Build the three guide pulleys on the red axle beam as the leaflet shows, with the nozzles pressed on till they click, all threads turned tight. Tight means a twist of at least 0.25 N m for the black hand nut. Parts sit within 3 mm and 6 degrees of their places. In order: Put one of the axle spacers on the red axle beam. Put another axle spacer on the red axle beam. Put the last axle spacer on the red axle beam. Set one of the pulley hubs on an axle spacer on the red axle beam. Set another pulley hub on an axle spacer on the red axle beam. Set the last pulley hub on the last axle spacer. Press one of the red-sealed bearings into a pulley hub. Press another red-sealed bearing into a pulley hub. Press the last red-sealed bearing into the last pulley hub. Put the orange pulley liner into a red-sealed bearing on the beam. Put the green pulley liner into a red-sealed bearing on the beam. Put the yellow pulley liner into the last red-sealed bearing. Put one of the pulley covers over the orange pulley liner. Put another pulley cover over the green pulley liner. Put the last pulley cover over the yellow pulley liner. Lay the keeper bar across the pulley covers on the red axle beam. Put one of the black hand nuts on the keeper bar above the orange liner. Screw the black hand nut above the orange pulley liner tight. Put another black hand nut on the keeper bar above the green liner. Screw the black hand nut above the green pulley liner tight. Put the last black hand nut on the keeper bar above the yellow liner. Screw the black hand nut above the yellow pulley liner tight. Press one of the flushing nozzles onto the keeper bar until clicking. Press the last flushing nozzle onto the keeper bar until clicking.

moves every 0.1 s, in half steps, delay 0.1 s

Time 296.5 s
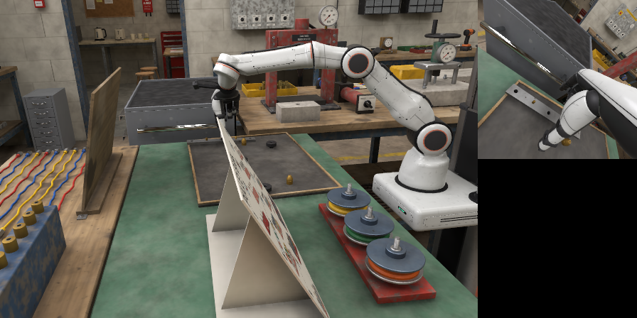C523 R477610600500600500482500598099t521485675i522648676m509562606r486557593l470556585e592542557

R501502498t500515501i500484501
R501502498t500512500i500488500
R501502498500502500500t500512500i500489500
R501502498t500512500i500488500
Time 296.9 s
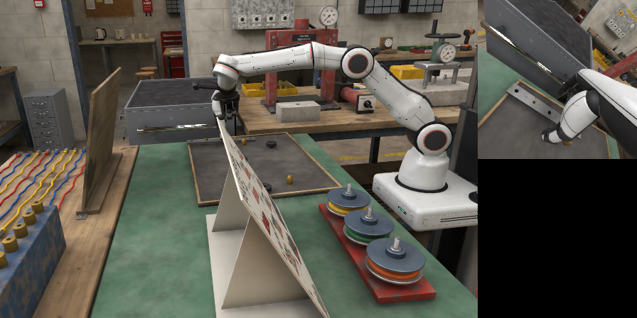C523 R477611599500600500482500598071t521502677i522628678m509562606r486557593l470556585e591543557

Rt500512500i500488500
R500500500t500511500i500489496
R501502498t500509497i500488487
R501502498t500509492i501488480
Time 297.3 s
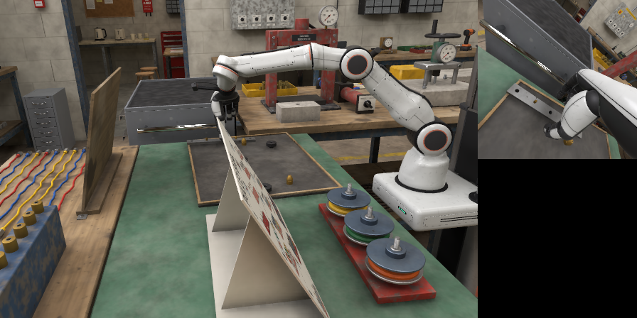C523 R477612599500600500483500598048t521517677i522612676m509562606r486557593l470556585e591543557

R501500498500502500500t501510485i502489484
R501500498t501507486i501497492
R501502498i501497498
R501502498t501506492
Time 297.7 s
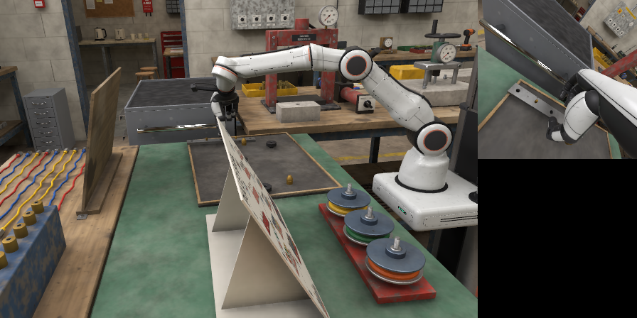C523 R476612599500600500484500599031t523529661i523600657m509562606r486557593l470556585e590544556

R501502498t500505494
R501502498t501504496
Rt501502499
R502500501t500500502i500496499m500500499l501500499
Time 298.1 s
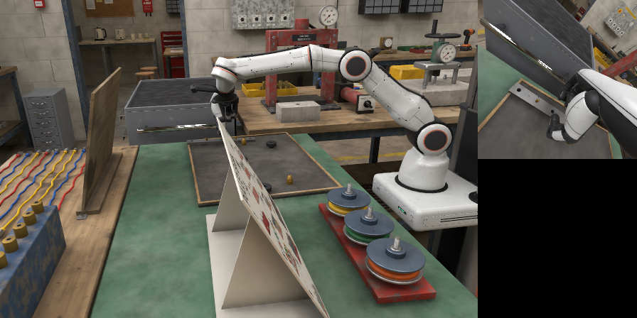C523 R476613598500600500484500599025t523534655i524598657m509562606r486557593l470556585e590544556

Rt500501500i500499500m499500500l501500500
R502500501m500500501
Ri500502500m500500501
R502500499
hold
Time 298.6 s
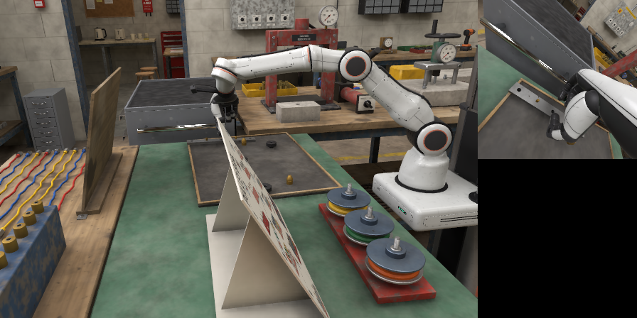C523 R476614599500600500484500599023t524535655i524598656m509562606r486557593l470556584e590545556

hold
R502500501
hold
hold
hold
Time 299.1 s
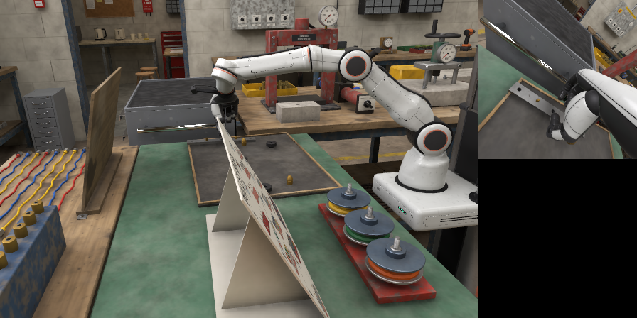C523 R476614598500600500484500599023t524535655i524598656m509562606r486557593l470556584e590544556

R501500498
hold
hold
R502498501
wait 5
R504516499500502500500
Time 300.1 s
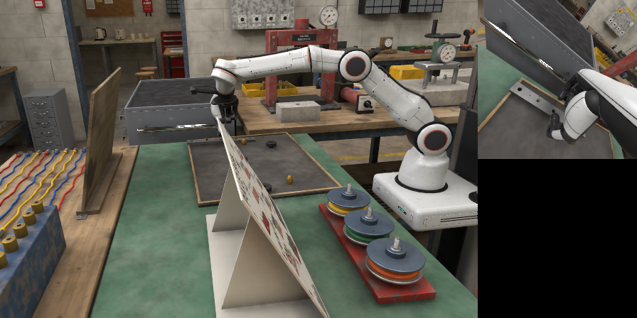C523 R476614598500600500484500599023t524535655i524598656m509562606r486557593l470556584e589545556

R506534502
R504542501
R502536501t500503500i500497500
R502528499i500498499m500500499
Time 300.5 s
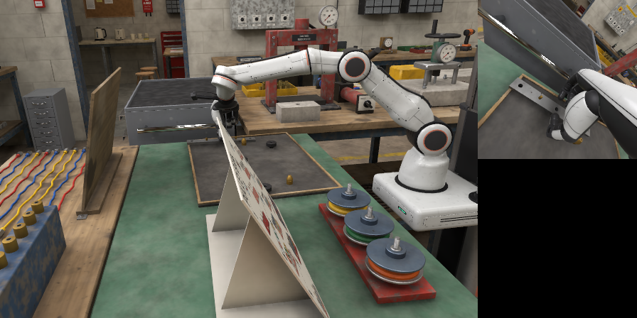C523 R476621599500600500484500599023t524535655i524598656m509562606r486557593l470556584e589545556

R502518499t501509498i501492498m500500496r500500497l500500498
Rt500501499i500499500m500500499r500499500l500499500
Rt501506498i501494499m500500498r500500498l500500498
R502504501t501508497i501492497m500500495r500500496l501501496
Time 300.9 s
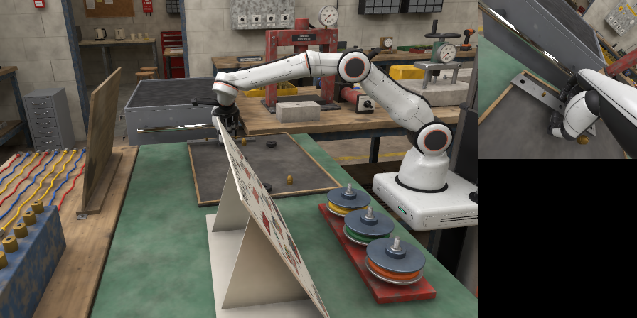C523 R476625598500600501485499599015t524541653i525592655m509562603r486557592l470555583e589546556

Rt501510497i502490497m500500495l501501496
Rt501513495i502488495m500500495r500500496l501501496
Rt501513495i502487495m500500496r500501496l501501497
Rt502517494i503484494m500500496r500501496l500501497
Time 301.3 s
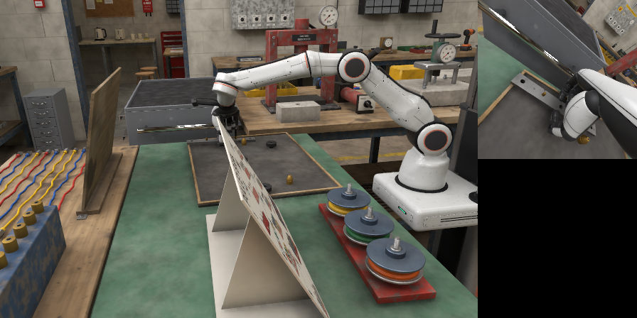C523 R476625598500600501485499599012t524543653i525590654m509562598r486557588l470556579e589546556

Rm500500496r500501496l500501497
Rm500500496r500501496l500501497
Rm500501496r500501496l500501497
hold
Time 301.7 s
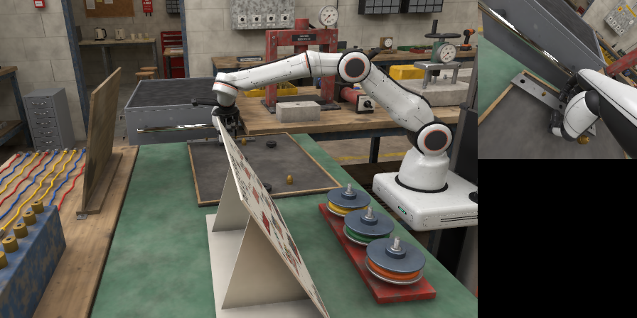C523 R476625598500600501485499599011t524543653i525590654m509562593r486558583l470558575e589546556

R502498501m500502498r499502498l500501498
R502492501
R502478501
R502466501
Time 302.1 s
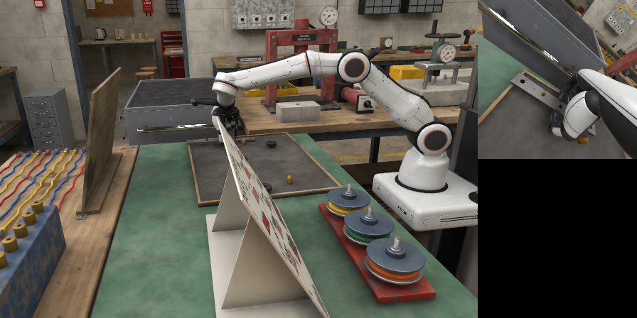C523 R476624598500600501485499599012t524543654i525590655m509564590r486560580l469559572e589546556

R500458500
R502460499
R502470499
R502480501
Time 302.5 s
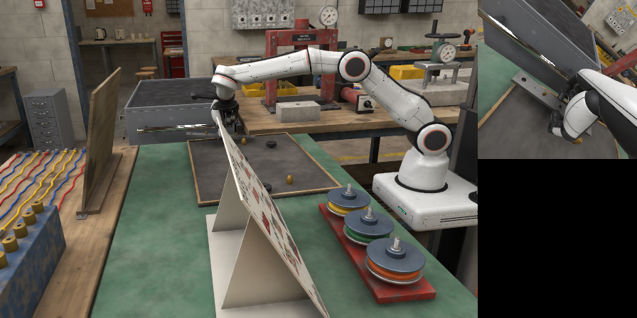C523 R476618598500600500485500599012t524543654i525590655m509564589r486560580l469559572e589545556

R502490501
hold
hold
hold
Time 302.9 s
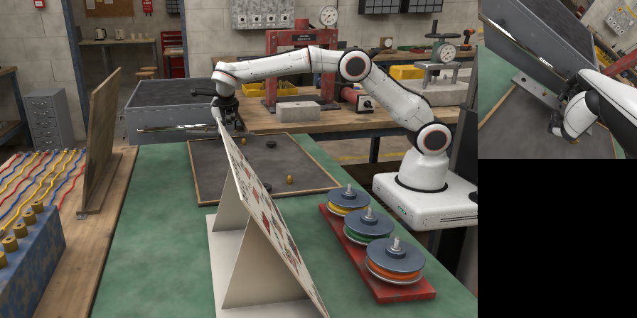C523 R476616598500600500484500599012t524543654i525590655m509564589r486560580l469559572e589545556

hold
R510476486501498496500
R519458468502496492500
R533454441504490493500
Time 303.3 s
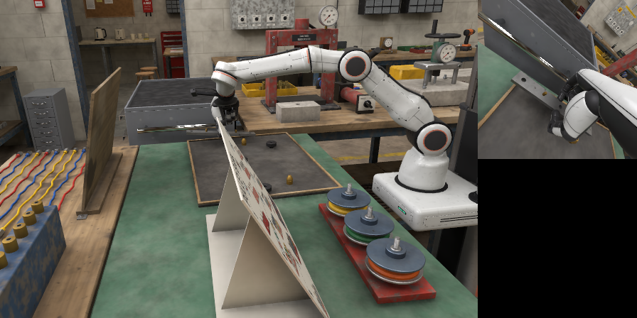C523 R477615598501600500484500599012t524543654i525590655m509564589r486560580l469559572e590544556

R547464422504486493500
R557474410505486491500
R557480410505484491500
R560486407502482494500
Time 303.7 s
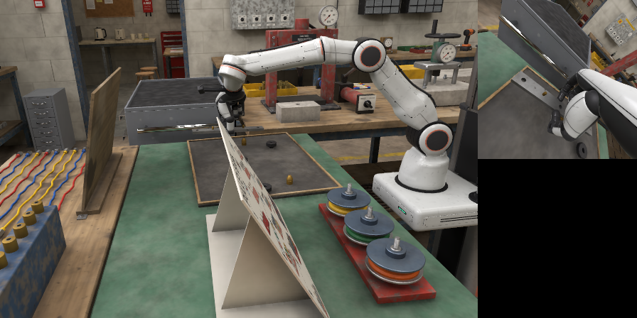C523 R486608582506600504475498597012t524543654i525590655m509564589r486560580l469559572e599535549

R560486407499480496500
R559484409499478498500
R560484407499476498500
R559484409499474498500
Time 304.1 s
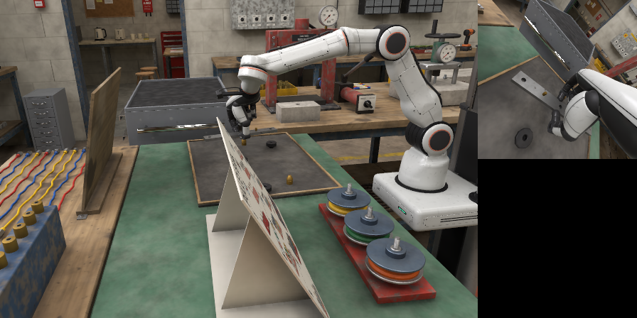C523 R499606562508599507461497592012t524543654i525590655m509564589r486560580l469559572e613526544

R557486408498472499500
R557484410498472499500
R557484408499470498500
R555484410499468498500
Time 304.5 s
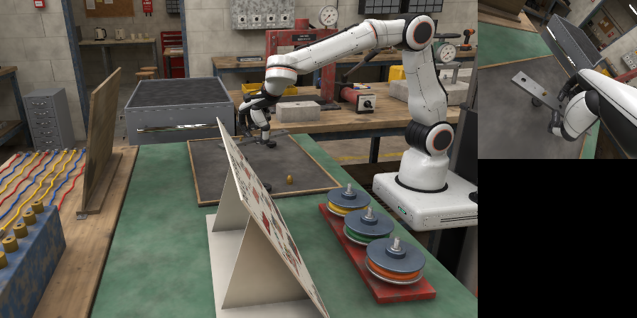C523 R511604541506599508442497582012t524543654i525590655m509564589r486560580l469559572e627520541

R557484408497468497500
R557482408496466499500
R555484408496466499500
R555484410499466498500
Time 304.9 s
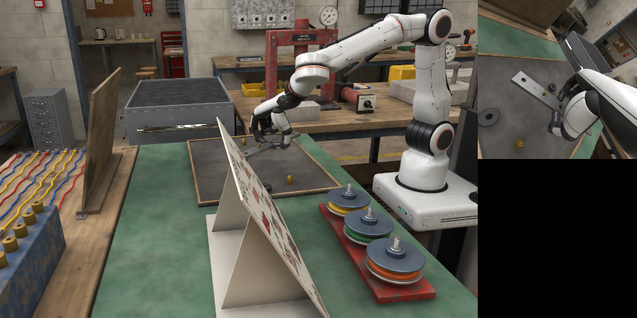C523 R523602521504599510424497565012t524543654i525590655m509564589r486560580l469559572e639516542

R555484408499466498500
R553482407496468499500
R552484407496470499500
R552484405498470499500
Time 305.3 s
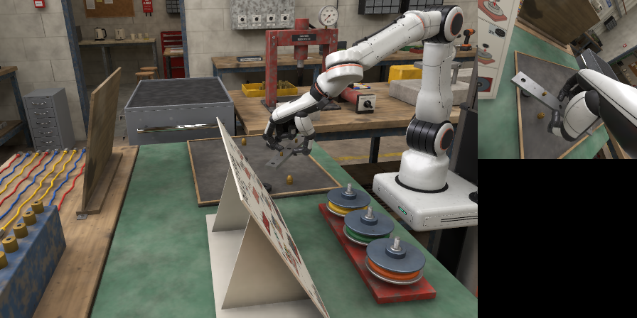C523 R534599500502599511410497544012t524543654i525590655m509564589r486560580l469559572e647515543

R552486405499472498500
R550486404497474497500
R548486404497474497500
R546486403496476499500
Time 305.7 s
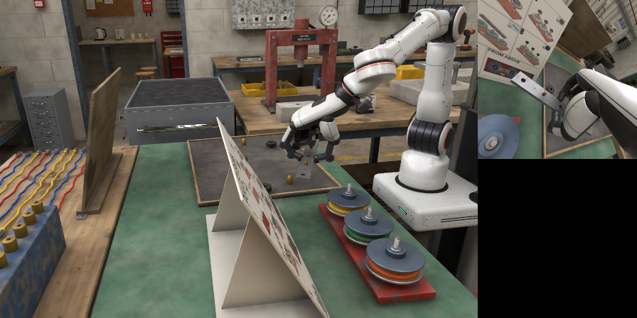C523 R545597479500599511403497524012t524543654i525590655m509564589r486560580l469559572e649515543

R544484402496478499500
R543486408499480498500
R540486411498482499500
R536488419496484499500
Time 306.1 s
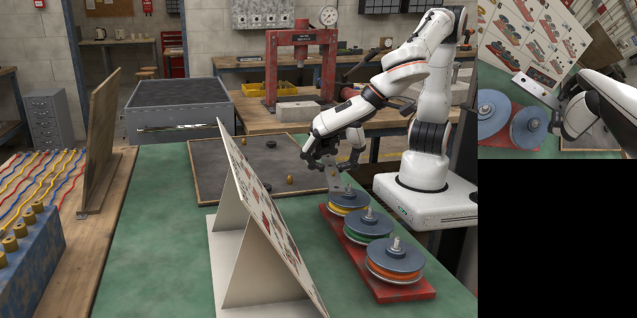C523 R555595458498599511400497507012t524543654i525590655m509564589r486560580l469559572e648516538

R531490428496486499500
R527492435498488499500
R525492441498490499500
R521494450498492499500
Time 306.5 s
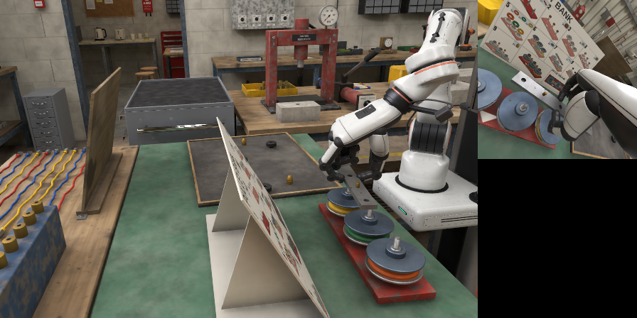C523 R562594441497599511400497497012t524543654i525590655m509564589r486560580l469559572e646517531

R518496457498492499500
R517500463498494499500
R515500469498496499500
R512502474498496499500
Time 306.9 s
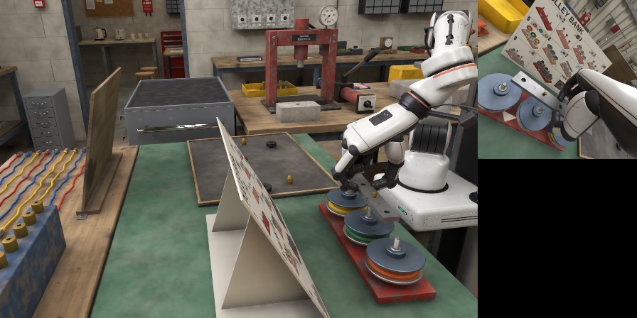C523 R566595431497599511400497491012t524543654i525590655m509564589r486560580l469559572e645519525

R510504480498496499500
R508506488
R505506491498498499500
R504504495
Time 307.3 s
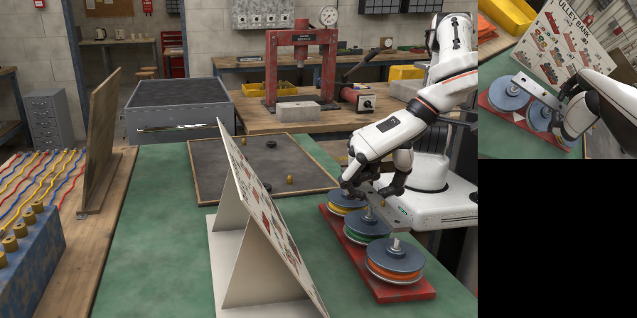C523 R568597425497599510401498489012t524543654i525590655m509564589r486560580l469559572e644520522

R503502497
R502500499
R502500501
R501498502
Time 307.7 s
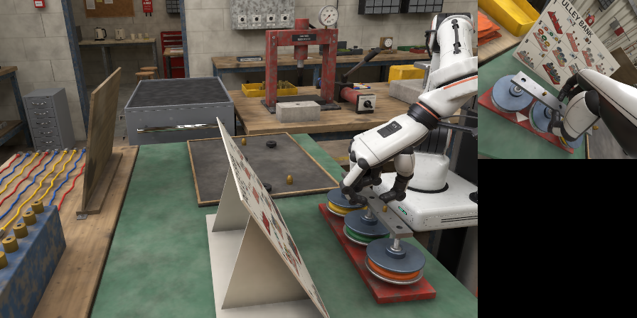C523 R569599424497599510401498488012t524543654i525590655m509564589r486560580l469559572e644520521

hold
hold
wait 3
R501494504
hold
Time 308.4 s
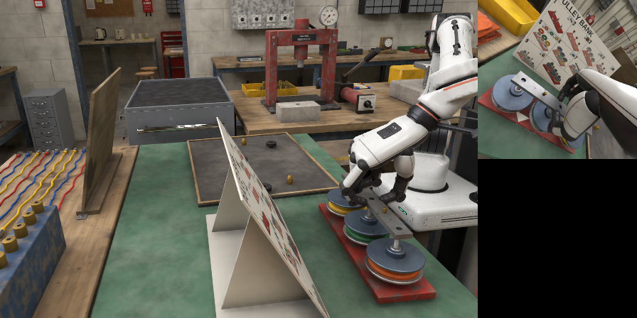C523 R569599424497599510401498488012t524543654i525590655m509564589r486560580l469559572e644520521

hold
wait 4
R501498504
R503500505
R503500505
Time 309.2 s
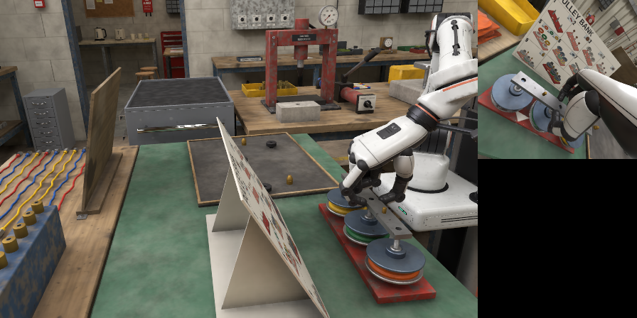C523 R569600425497599510401498488012t524543654i525590655m509564589r486560580l469559572e644520522

hold
hold
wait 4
R502500501
R502504501
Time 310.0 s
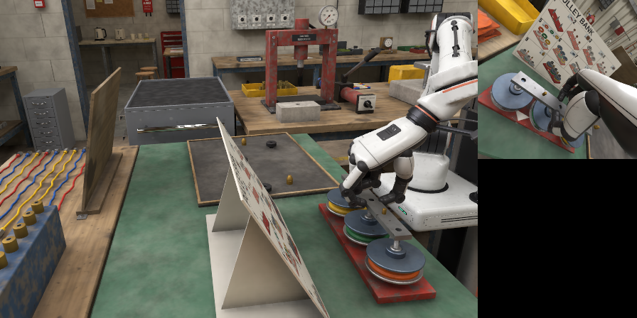C523 R569600425497599510401498488012t524543654i525590655m509564589r486560580l469559572e644520522

R502504501
R501502502
R501502502t503516494i502483492r500501499
R501504502
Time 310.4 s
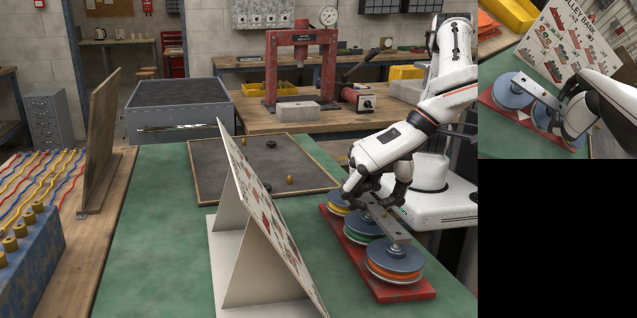C523 R569602425497599510401498488012t524543654i525590655m509564589r486560580l469559572e644520521

hold
hold
hold
hold
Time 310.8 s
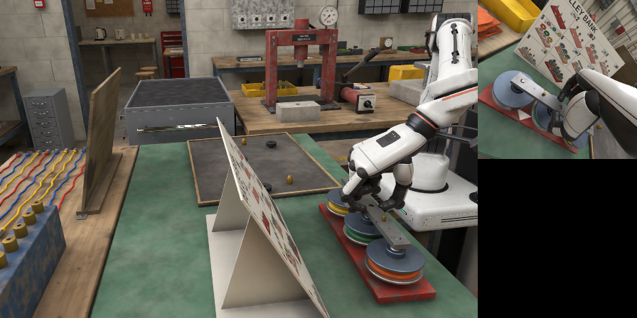C523 R569604425497599510401498488013t525543654i525590655m509564589r486561579l469559572e644520521

hold
R499494502498500499500
hold
hold
hold
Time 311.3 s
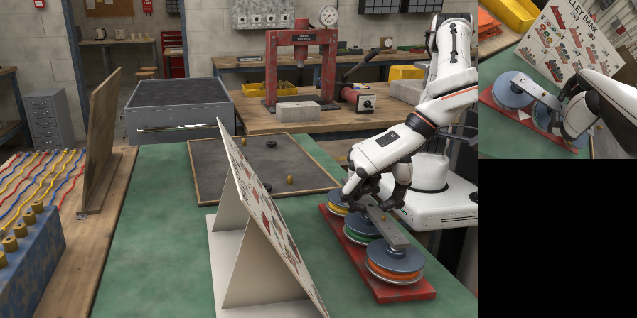C523 R569604425497600509401498488013t525543654i525590655m509564589r486561579l469559572e644520521

R503494503
R505494504
hold
hold
R501494502
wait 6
R501486502
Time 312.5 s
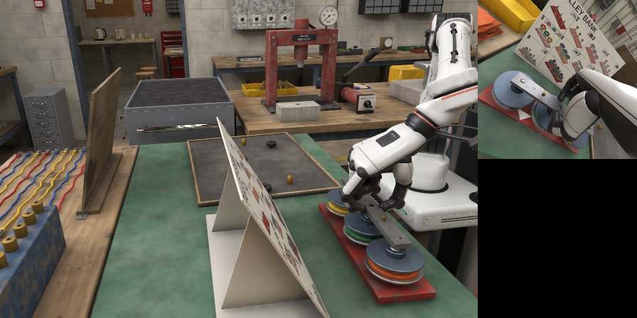C523 R569604425497600509401498488013t525543655i525590655m509564589r486561579l469559572e644520522

R501478502
R501474502500500500500
R501478502
R502486501
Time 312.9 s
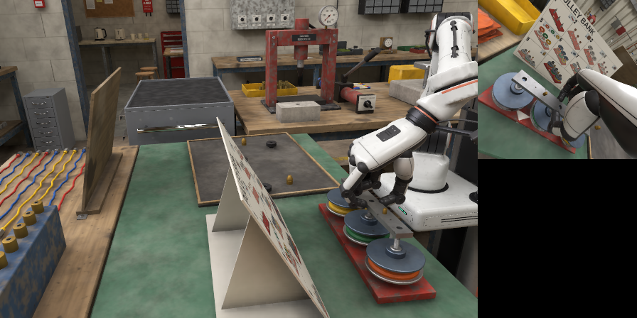C523 R569601425497600509401498487013t525543655i525590655m509564589r486561579l469559572e644520522

Rt502517493
hold
R499494502
hold
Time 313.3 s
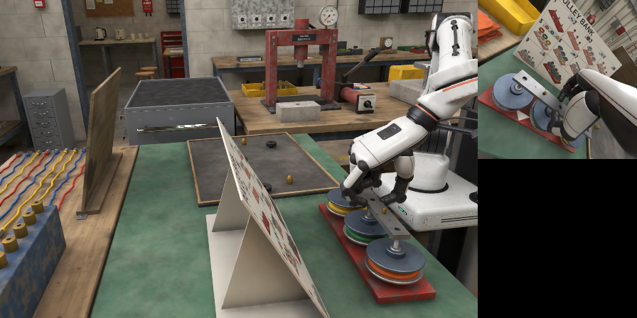C523 R569600425497600509401498488013t526543655i525590655m509564589r486561579l469559572e644520522

hold
hold
hold
hold
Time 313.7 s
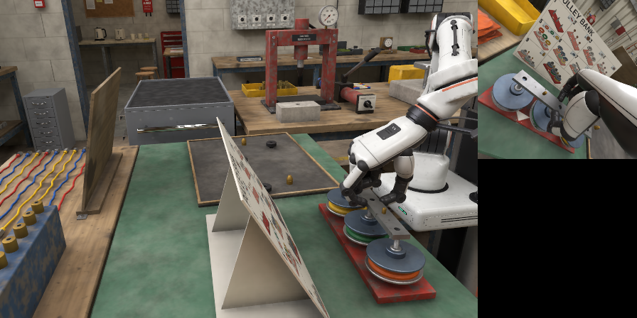C523 R569600425497600509401498488013t526543655i525590655m509564589r486561579l469559572e644520522

hold
hold
R501494504501494496500
R499494504502490492500
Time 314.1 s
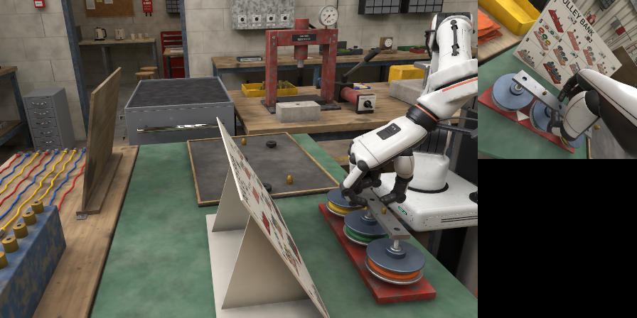C523 R569600425498600509401499487013t526543655i525590655m509564589r486561579l469559572e644520522

R499494504
Rt500517492
R501496502
hold
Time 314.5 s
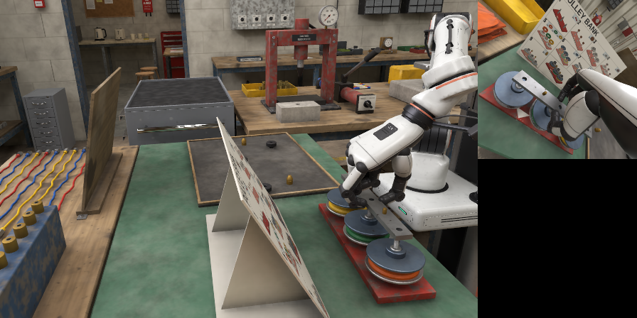C523 R569600425500599510401502483013t525543654i525590655m509564589r486561579l469559572e643520522

hold
hold
hold
hold
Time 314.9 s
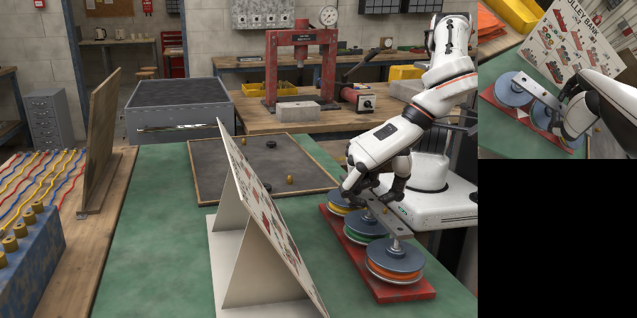C523 R569600425500599510401502483012t524543654i525590656m509564589r486561579l469559572e643520522

R502496501498502501500
R504496501498506501500
R504496501
R502496501499502502500
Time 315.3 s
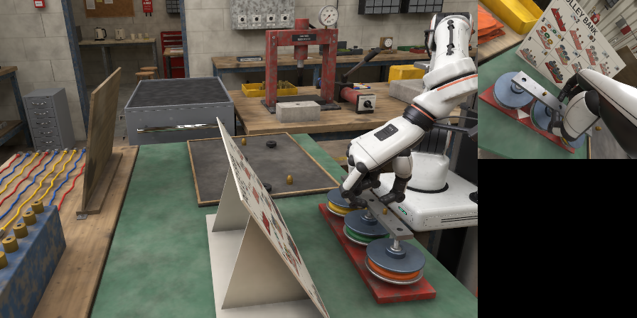C523 R569601425500600509401501486012t524543654i525590656m509564589r486561579l469559572e644520522

hold
hold
hold
hold
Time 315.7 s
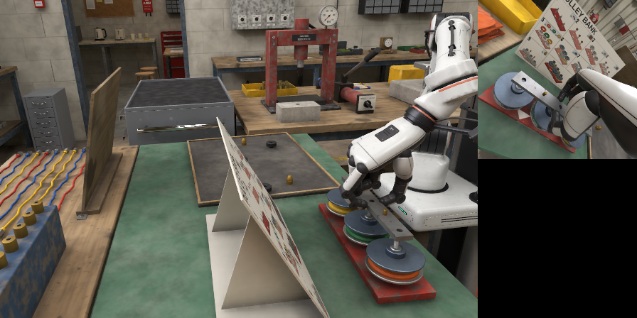C523 R569601425499600509401501486012t524543654i525590656m509564589r486561579l469559572e644520522

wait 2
R499496504
R499498504502500501500
R499502502
R499504502
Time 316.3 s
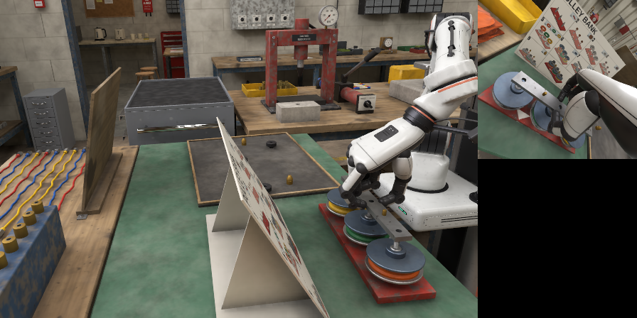C523 R569601425499600510401501486012t524543654i525590656m509564589r486561579l469559572e644520522

R501504502
R501502502
hold
hold
